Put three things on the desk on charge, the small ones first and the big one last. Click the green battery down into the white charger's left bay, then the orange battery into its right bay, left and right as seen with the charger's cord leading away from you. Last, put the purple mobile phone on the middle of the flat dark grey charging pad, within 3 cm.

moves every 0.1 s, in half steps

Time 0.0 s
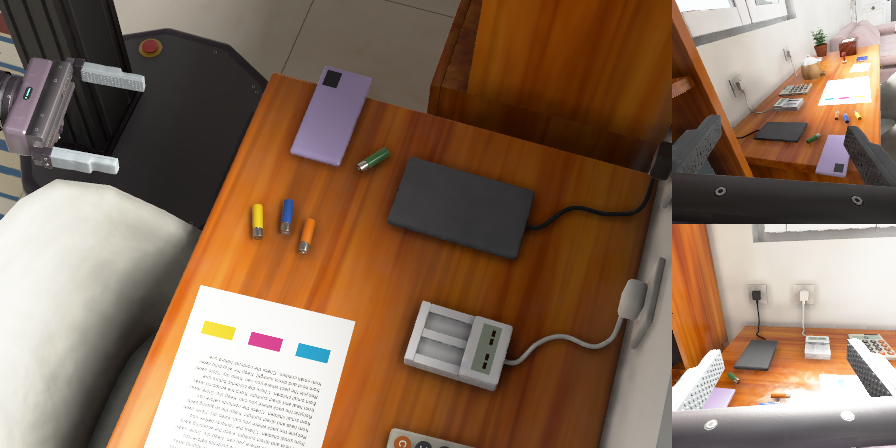C561 R437771429598507484484494401110e343720500 L508766541512507401406533491110e474705659

R498500500 L498498500
R498504500 L498504500
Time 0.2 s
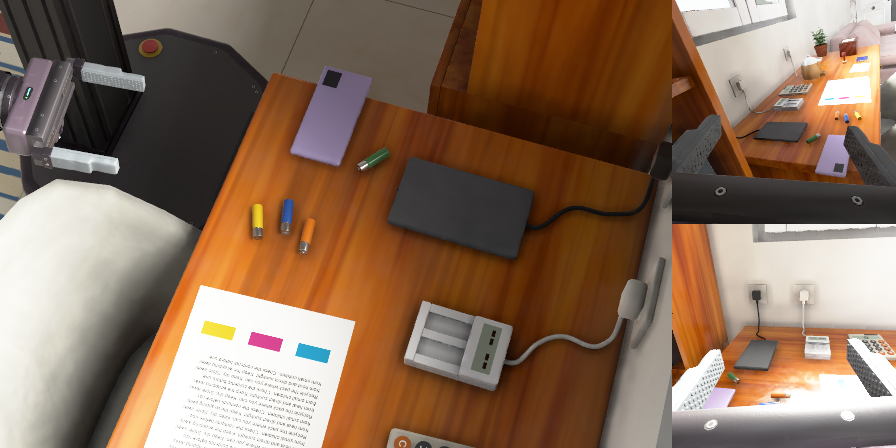C561 R437771429598507484484494401110e343720500 L508766541512507401406533490110e474705659

R498516500e500518500 L498516500e500518500
R498532500e500536500 L498534500e500536500
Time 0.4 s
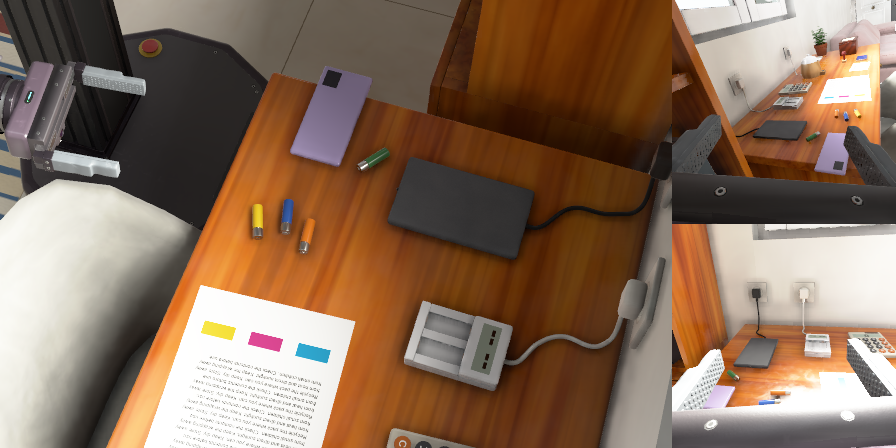C561 R437774429598507484484494401110e343722500 L508769541512507401406533491110e474707658

R498546500e500544500 L498546500e500546500
R498552500e502546496 L498550500e502548496
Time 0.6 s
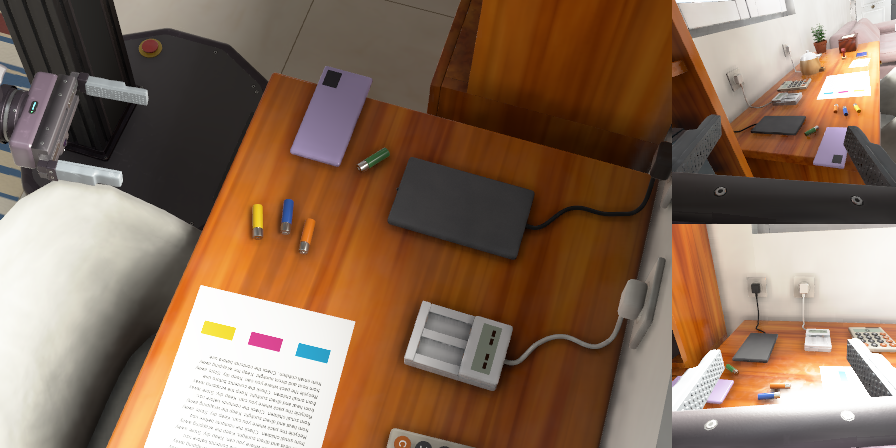C561 R437780429598508483484494401110e343727500 L508775541512507401406533491110e474712658

R500548500e502544496 L498546500e500546498
R500542500e500542498 L498542500e500542500
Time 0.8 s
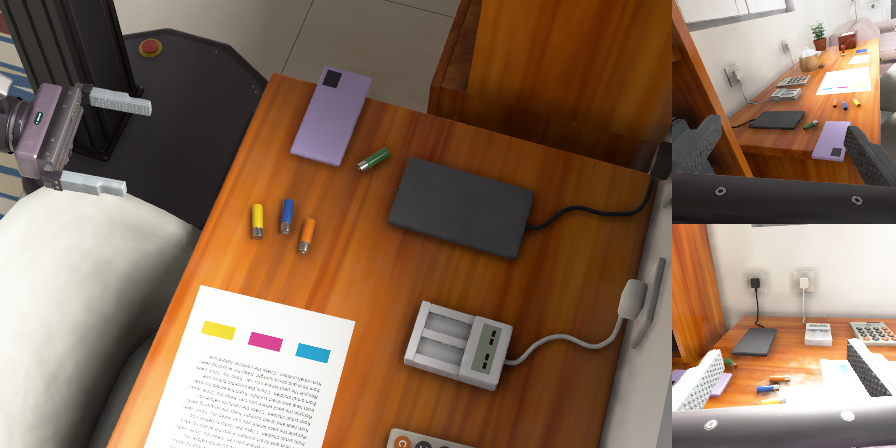C561 R437785429598507484484494401110e344732499 L508780541512507401406533491110e474717658

R498538500e500542502 L498540500e500540500
R498534500e498540504 L500534500e500536502
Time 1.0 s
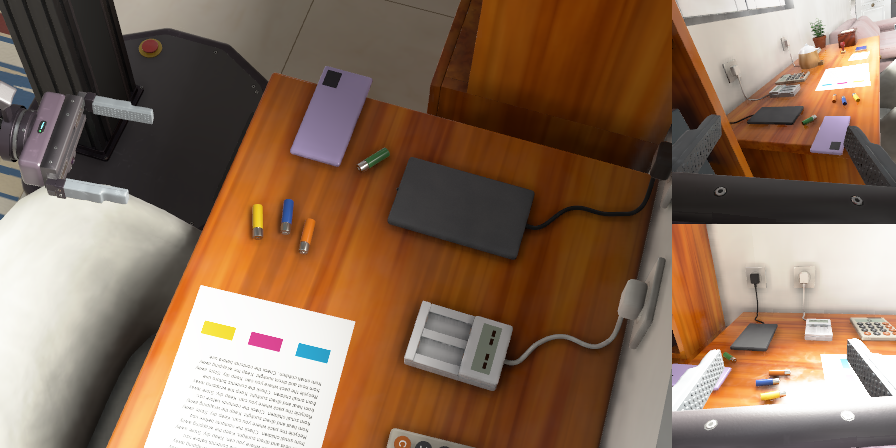C561 R437789429598507484484494401110e344736499 L508784541512507401406533491110e474722658

R498522500e499532506 L498520500e498528504
L498506500
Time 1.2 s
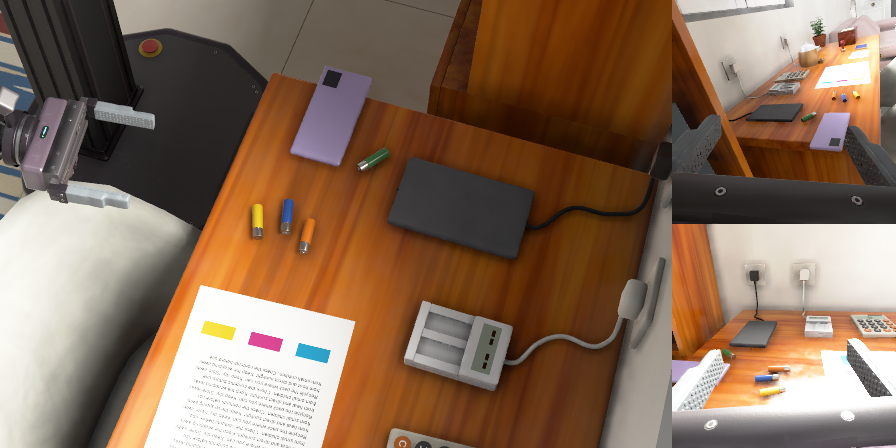C561 R437791429598507483484494401110e343740500 L508786541512507401406533491110e474725659

hold
hold
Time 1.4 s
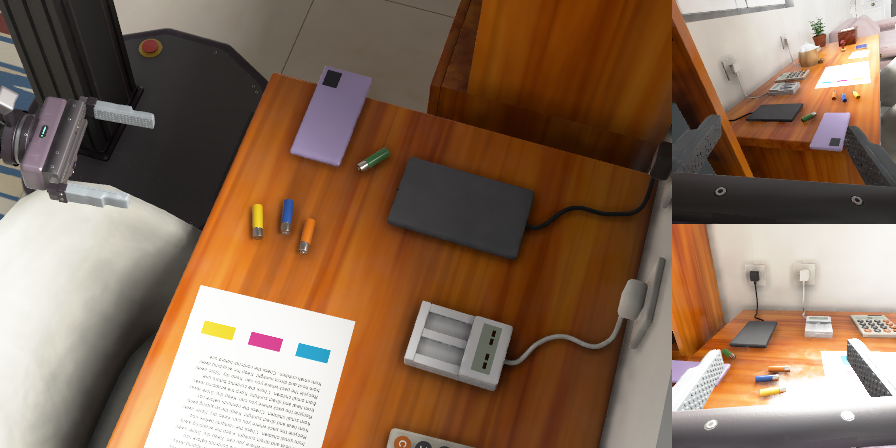C561 R437791429598507483484494401110e343740500 L508786541512507401406533491110e474725659

hold
hold
R523508510501492506460
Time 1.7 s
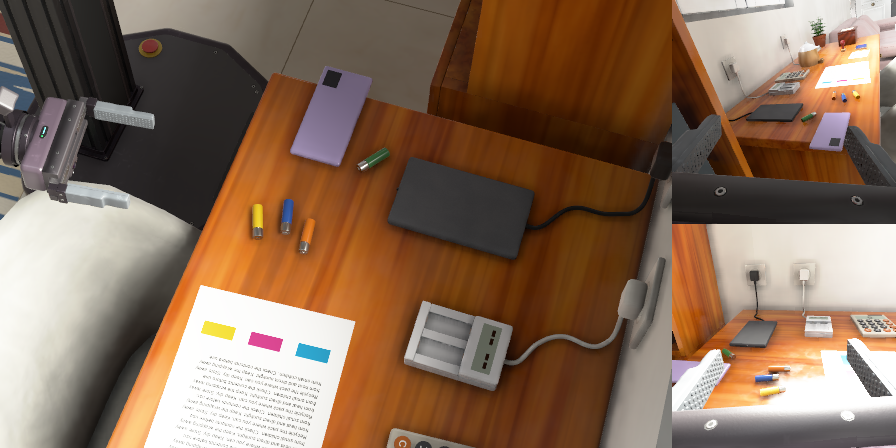C561 R437791429598507484484494401110e343740500 L508786541512507401406533491110e474725659

R552516519503482512460
R571522523504476516460
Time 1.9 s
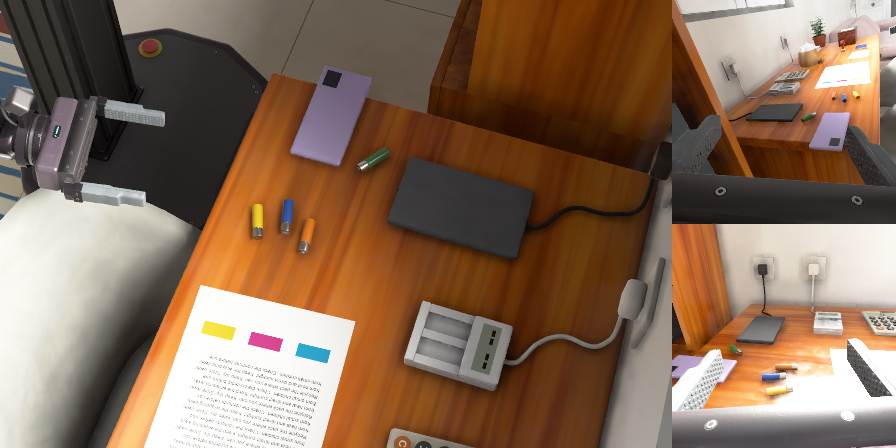C561 R443793431599512490491495401105e343741496 L508786541512507401406533491110e474725659

R579526526502472518460
R581528528502472520460
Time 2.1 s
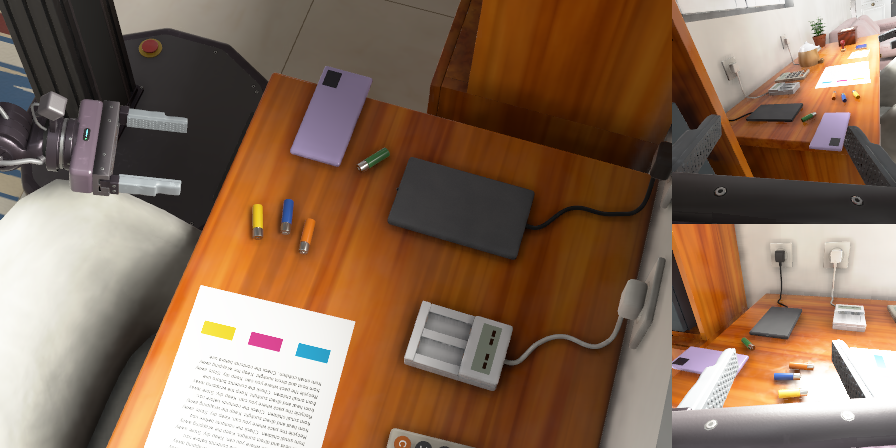C561 R452796434598518501501495400076e345743488 L508786541512507401406533491110e474725659

R582528530500472520460
R582528530498472520460e538526420
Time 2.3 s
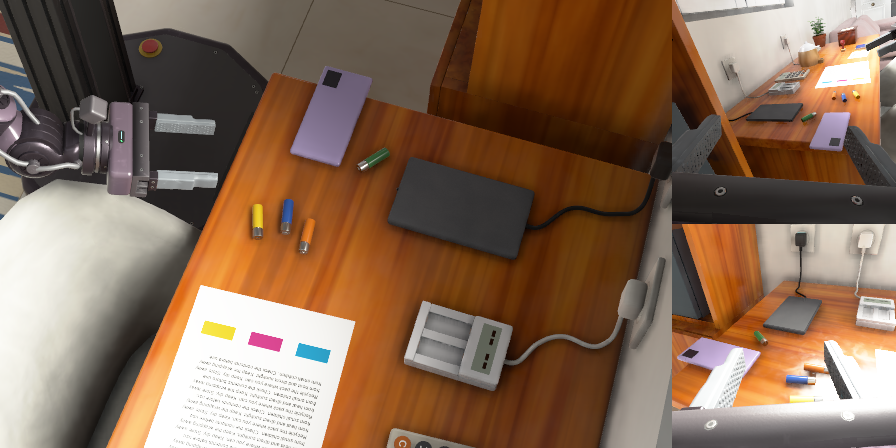C561 R461799437596526511512496401070e348745479 L508786541512507401406533491110e474725659

R579528528498472520460e548528419
R579530528498472520468e558524416
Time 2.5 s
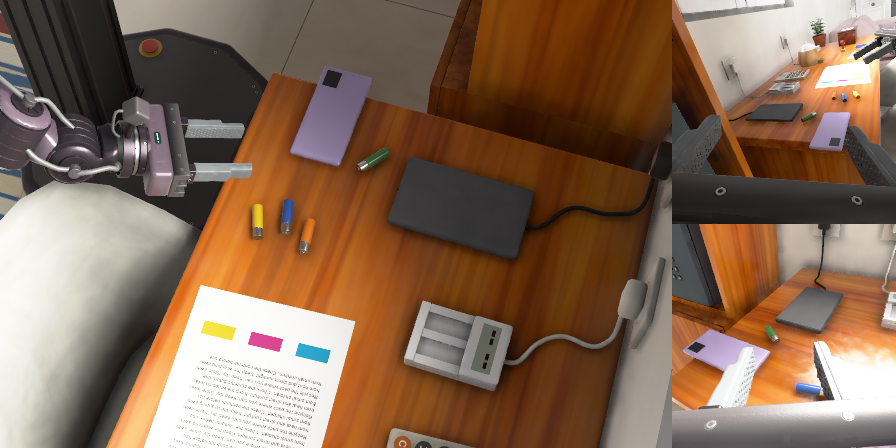C561 R470802440592533521523497403045e353749470 L508786541512507401406533491110e474726659

R579532528496472521500e567520415
R579534528494472521500e580520417
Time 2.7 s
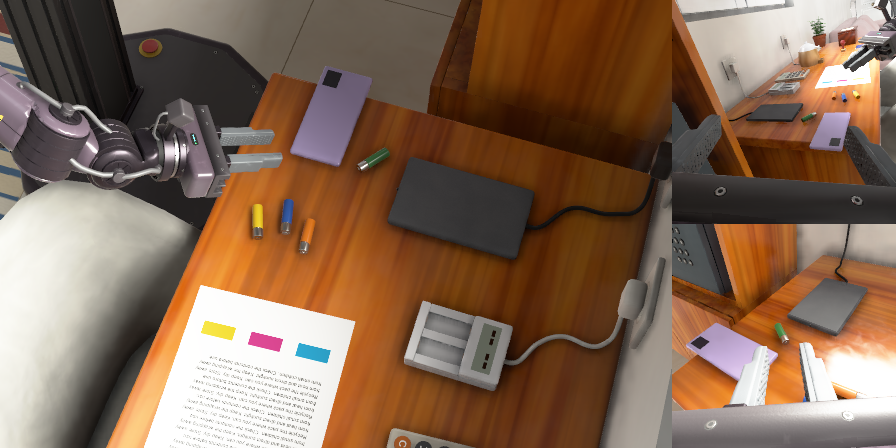C561 R479806443586540530534498406027e360751461 L508786541512507401406533491110e474725659

R580534530494470519500e589508412
R579536528494472519500e597490403
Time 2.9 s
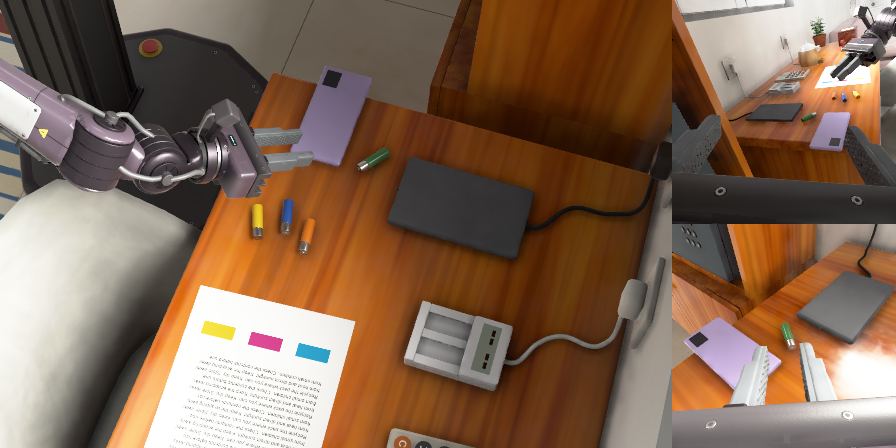C561 R489810447579547539545499410027e370752451 L508786541512507401406533491110e474725659

R575538524492474519500e602486417
R559536522491480513500e591490444
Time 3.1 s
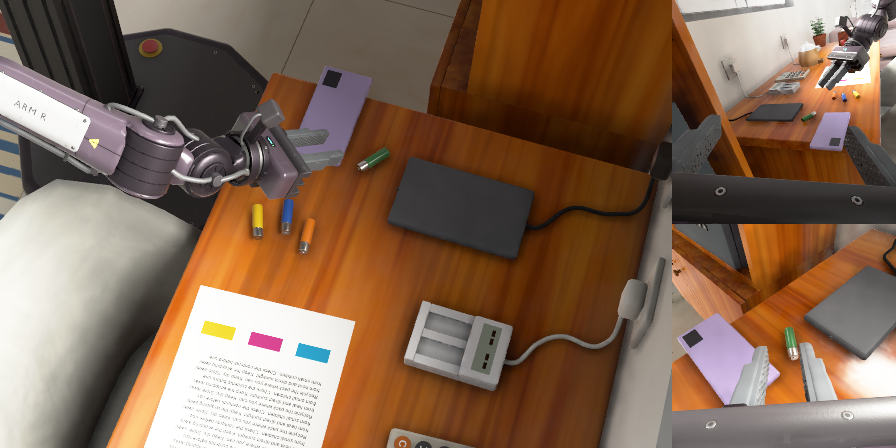C561 R497815449571554545553500415027e381751442 L508786541512507401406533491110e474725659

R542530518495488509500e566498473
R519516512498494504500
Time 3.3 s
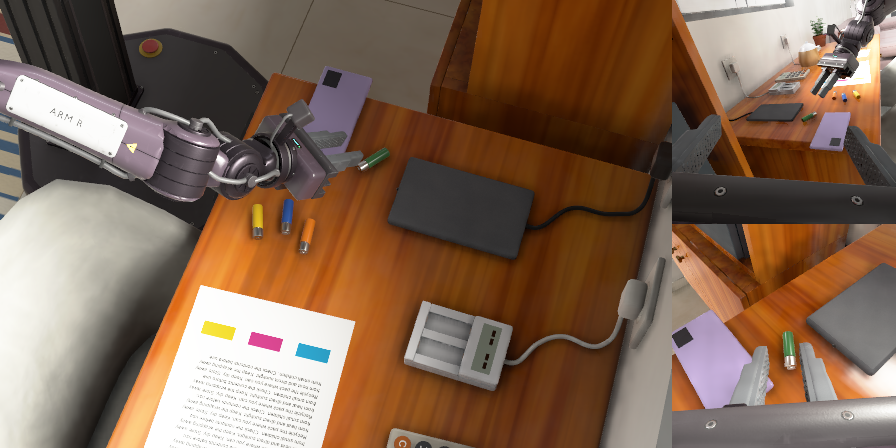C561 R502818451567557547558500418027e389750438 L508786540512507401406533491110e474725659

R505502508
R498498504
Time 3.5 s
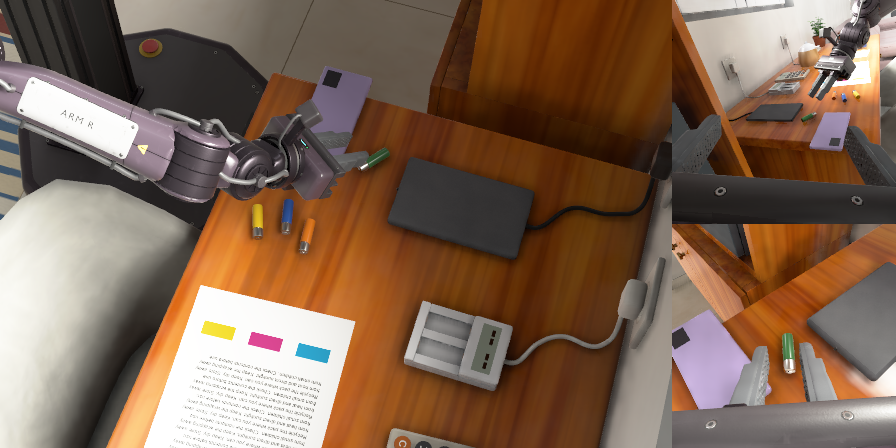C561 R503819452566557548558500419027e390751438 L508786541512507401406533491110e474725659

hold
hold
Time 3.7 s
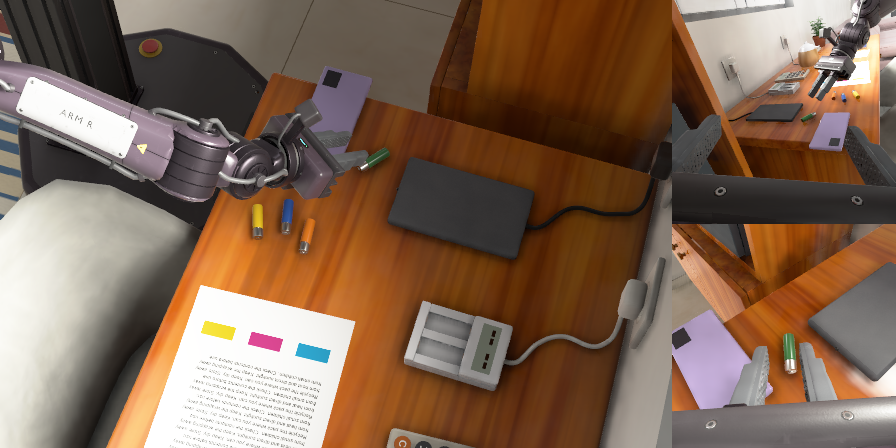C561 R503819452566557548558500419027e390751438 L508786541512507401406533491110e474725659

hold
hold
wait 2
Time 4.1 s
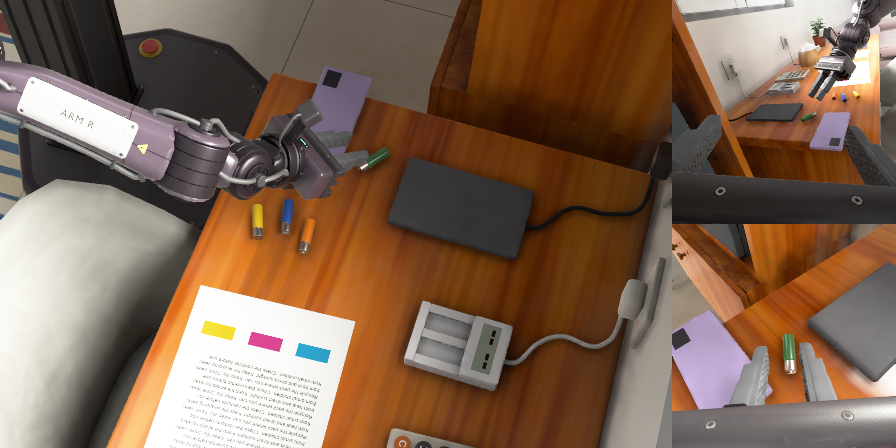C561 R503819452566557548558500419027e390751438 L508786541512507401406533491110e474725659

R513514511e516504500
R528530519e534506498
